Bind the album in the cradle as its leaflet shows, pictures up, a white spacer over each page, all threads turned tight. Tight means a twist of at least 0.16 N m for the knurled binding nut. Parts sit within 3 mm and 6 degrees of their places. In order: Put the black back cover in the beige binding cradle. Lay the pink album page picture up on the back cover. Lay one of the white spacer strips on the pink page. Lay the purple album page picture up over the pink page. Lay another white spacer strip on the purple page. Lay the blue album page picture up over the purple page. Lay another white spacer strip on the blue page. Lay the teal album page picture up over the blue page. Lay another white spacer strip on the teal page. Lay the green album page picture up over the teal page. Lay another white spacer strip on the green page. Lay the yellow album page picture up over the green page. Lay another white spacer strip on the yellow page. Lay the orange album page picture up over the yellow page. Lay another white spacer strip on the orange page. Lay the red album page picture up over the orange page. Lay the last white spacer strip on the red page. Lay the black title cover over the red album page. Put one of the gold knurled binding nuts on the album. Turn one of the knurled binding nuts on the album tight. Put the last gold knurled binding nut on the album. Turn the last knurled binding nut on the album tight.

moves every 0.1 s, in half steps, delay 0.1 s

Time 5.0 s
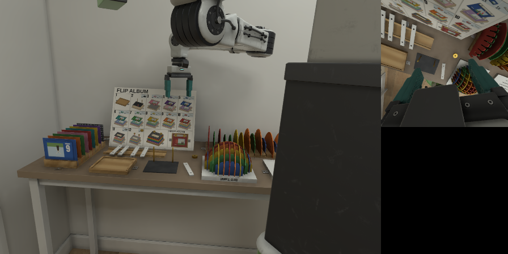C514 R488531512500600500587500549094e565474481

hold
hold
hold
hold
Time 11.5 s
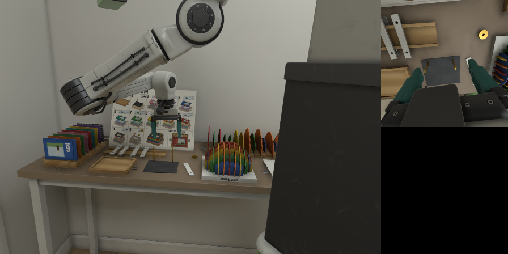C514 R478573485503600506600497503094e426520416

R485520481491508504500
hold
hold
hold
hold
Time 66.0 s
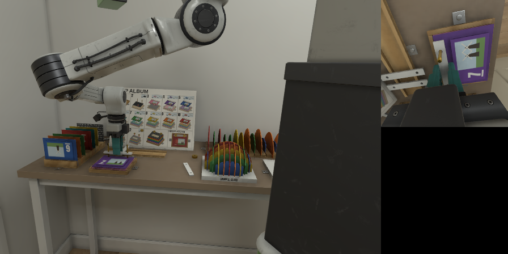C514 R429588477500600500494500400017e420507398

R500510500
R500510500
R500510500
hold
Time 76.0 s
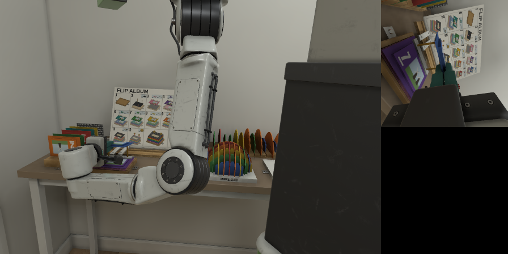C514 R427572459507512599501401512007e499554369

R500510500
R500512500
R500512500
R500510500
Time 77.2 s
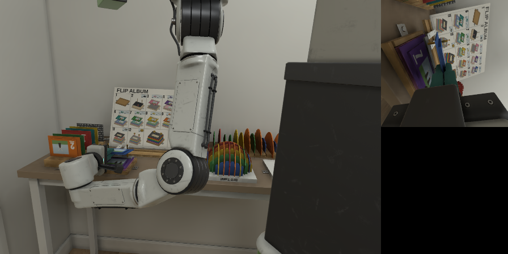C514 R427579459507512599501401512007e498555371

R500510500
R500512500
R500512500
R500510500
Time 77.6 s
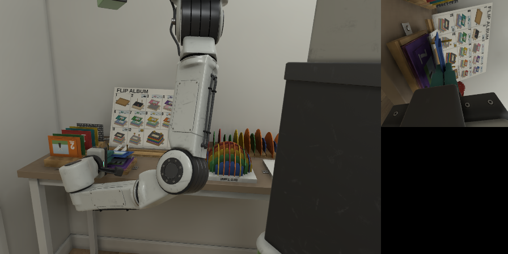C514 R427582459507512599501401512007e498555372

R500510500
R500512500
R500512500
R502510500
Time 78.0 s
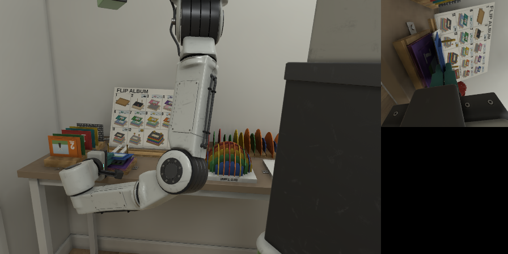C514 R427584459507512599501401512007e498556373

R502510500
R500508500
hold
hold
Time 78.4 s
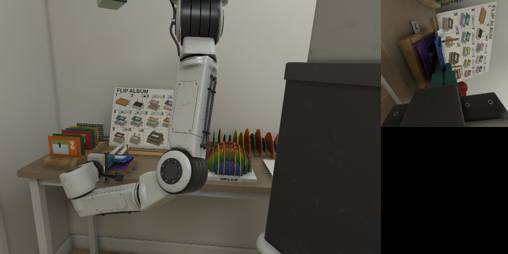C514 R428586460507512599501401512007e498556374

R500500500500500500510
R500500500500500500505
hold
hold
hold
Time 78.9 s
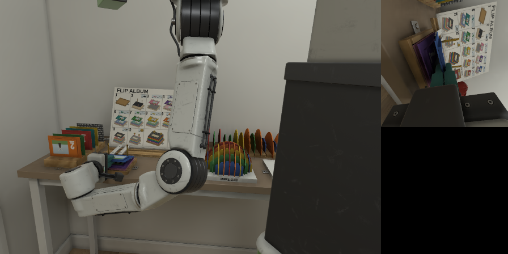C514 R427586460507512599501401512007e498556374

hold
hold
R501498494
R501498485
R498500474
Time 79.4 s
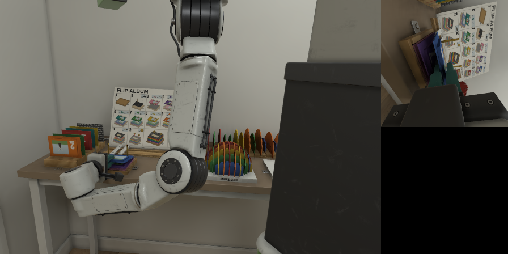C514 R427586459507512599501401512012e498556374

R496500466
R497500462
R497500464
R498500476
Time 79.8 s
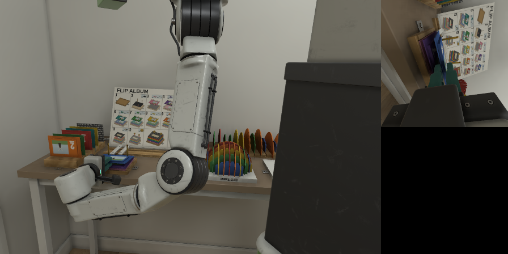C514 R427586453507512599501401512012e498555371

R500498490
hold
hold
hold
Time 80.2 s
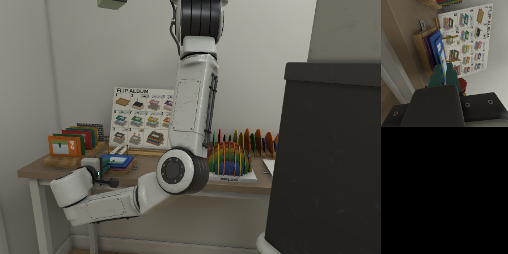C514 R427586449507512599501401512012e499554370

R496486501500500510514
R491470504501502522500
R479460522496504534500
R470460545486508545500
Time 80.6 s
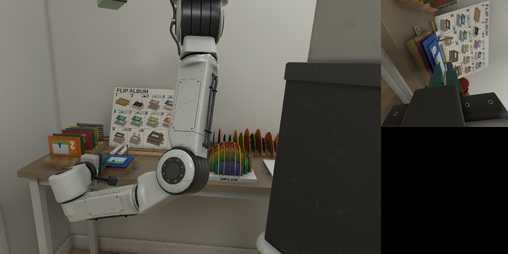C514 R425582450507513599511401512012e499554370

R465464566472512554500
R466470578461516557500
R470476586454520557500e396466480
R476482584451522553500e374452484
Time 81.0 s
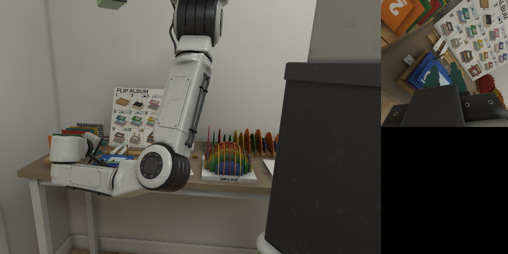C514 R418575464508537593548417529026e488552369

R481486583451526551500e357438498
R488488583450530547500
R492492582449534544500
R497498579446536540500
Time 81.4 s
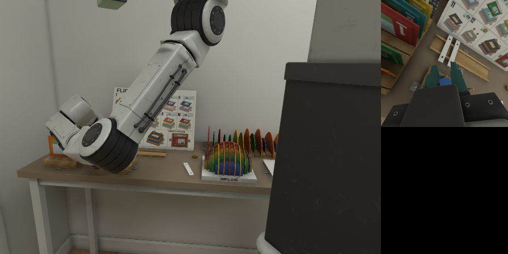C514 R415573482506569572579453539026e459540369

R502504574447540536500
R505510571446542530500
R510520566445544526500
R514528558446544522500
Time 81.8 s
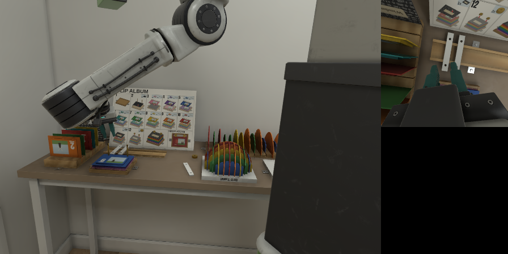C514 R415574497504592538596486524026e430522389

R515540544452540514500
R514546532461534510500
R510546516472526505500e500484582
R503540505482516502500
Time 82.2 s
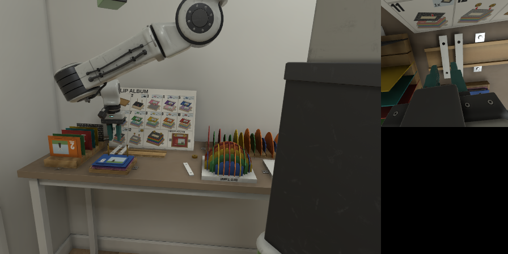C514 R418582505501600509600499501026e421512418

R500524500490508502500
hold
hold
hold
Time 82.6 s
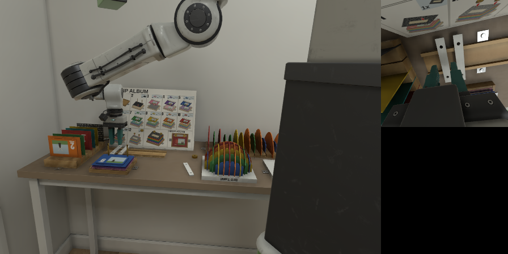C514 R418587506500600500600500493026e422511426

R501522498
R501540498
R502540500
R500524502
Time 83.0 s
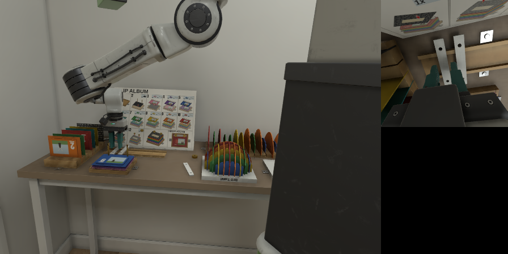C514 R418593506500600500600500493026e423513426

R500512500
hold
hold
R500498500500500500484
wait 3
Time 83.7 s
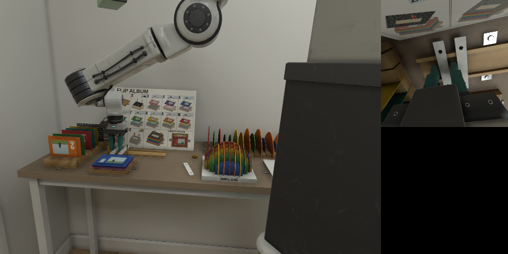C514 R418595506500600500600500493026e424515427

hold
hold
hold
hold
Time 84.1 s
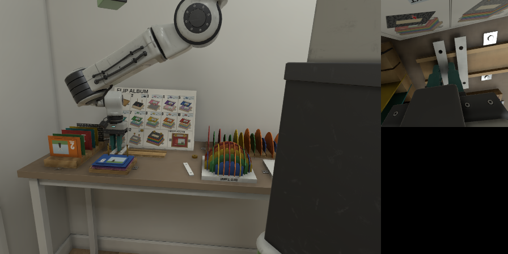C514 R418595506500600500600500493017e424515427

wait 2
R500492500
R500484500
R500474500
R501468498
R503462495500510500500
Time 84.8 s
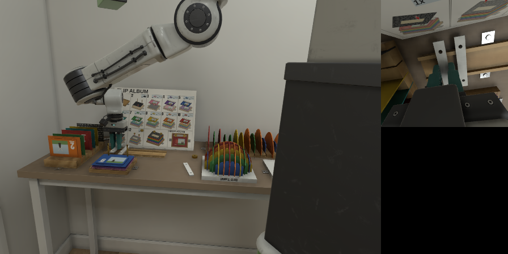C514 R418592506500600500600500493017e423513426

R504458491500524500500e485472487
R509454479500542500500e480466478
R514454466500556498500
R521456450500570498500
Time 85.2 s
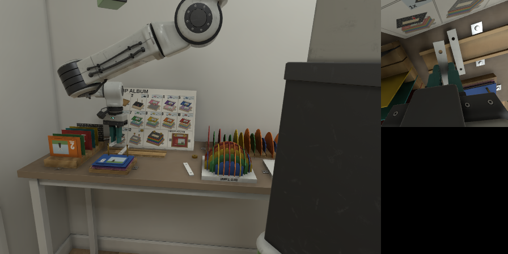C514 R419584504499600500597501476017e420508423

R524460438500580500500
R525464434498586500500e483462440
R523468437498586499500e487462446
R522474439498586499500e489462447
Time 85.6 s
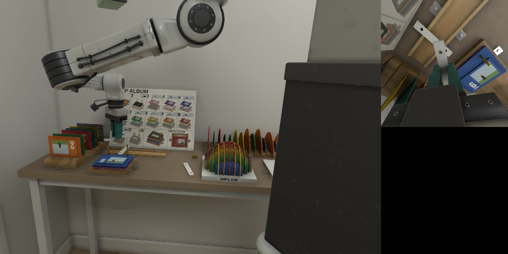C514 R423576494499600501576501435017e417502411

R521480441500584498500e493468446
R517492451500574500500e496474458
R512504464500562500500
R507516480500546500500
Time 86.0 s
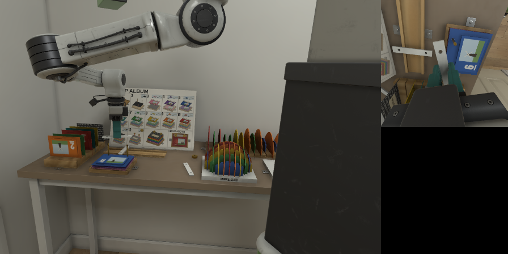C514 R428571480500600500519500402017e415495400

R501524489500532498500
R501518496500516500500
hold
hold
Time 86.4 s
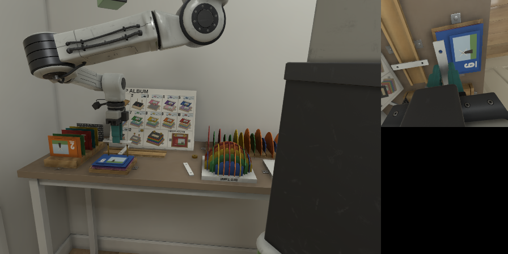C514 R429575477500600500493500400017e416495399

R498498500500500500500
hold
hold
R502502500
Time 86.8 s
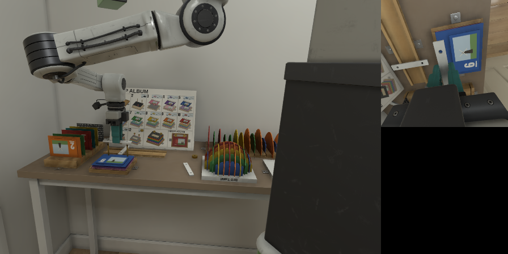C514 R429575477500600500493500400017e416495398

R502504500500502500500
R500508500
R500510500
R500510500
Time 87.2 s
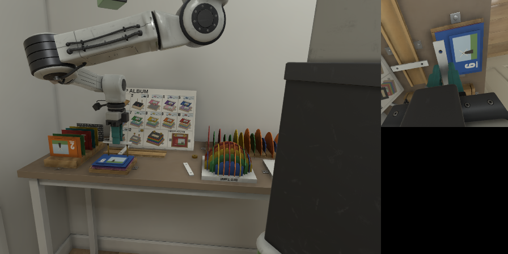C514 R429576477500600500492500400017e416496399

R502510500
R502512500
R500512500
R500510500
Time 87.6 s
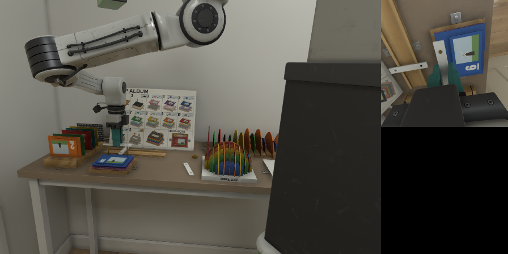C514 R429579477500600500492500400017e416497399

R500510500
R500512500
R500512500
R500512500
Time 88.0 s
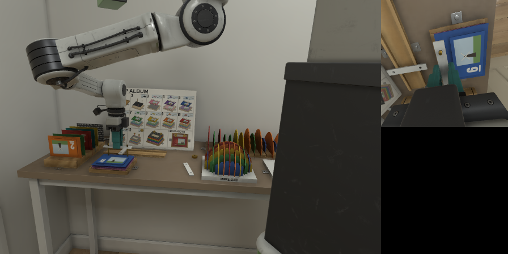C514 R429581477500600500492500400017e416498399

R500510500
R500510500
R502512500
R502512500
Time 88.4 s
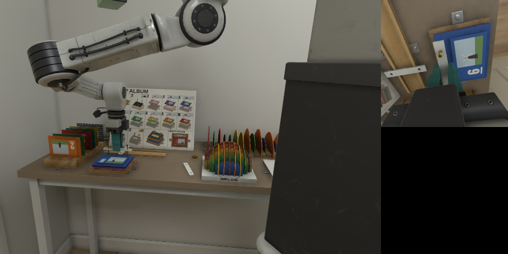C514 R429583477500600500492500400017e417500399

R500510500
R500510500
R500512500
R500512500
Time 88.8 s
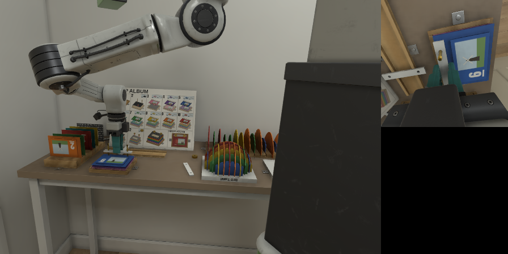C514 R429586477500600500492500400017e417501400

R500512498
R500510500
R500506500
hold
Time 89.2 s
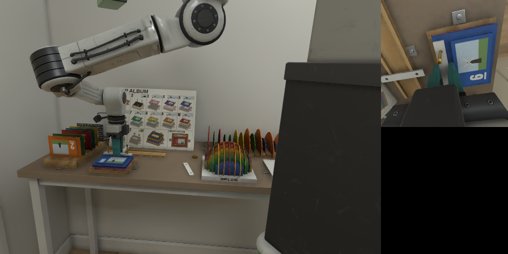C514 R429589477500600500492500400017e418503400

hold
R500500500500500500510
R500500500500500500509
hold
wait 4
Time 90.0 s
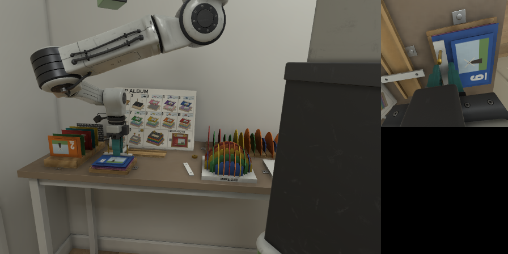C514 R429589477500600500492500400019e418503400

hold
R502498500
R502488500
R500476500
R500460500
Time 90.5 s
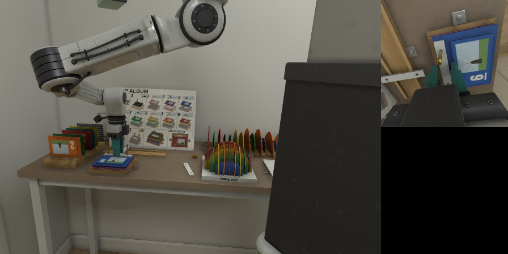C514 R429588477500600500492500400026e418503400

R500450500e489466497
R500444498
R500448500
R500466500
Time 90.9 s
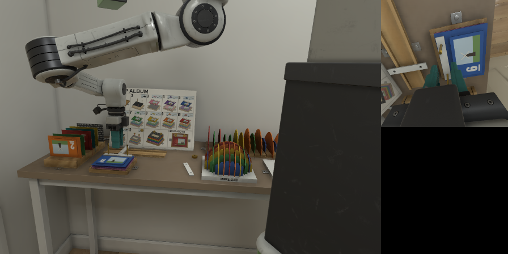C514 R429578477500600500492500400026e416497399

hold
hold
hold
R495488503500500500490
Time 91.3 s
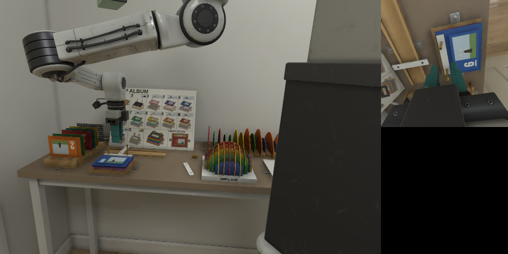C514 R429574477500600500492500400026e415494398

R485474508
R465466515
R442468525
R420470536498498500500
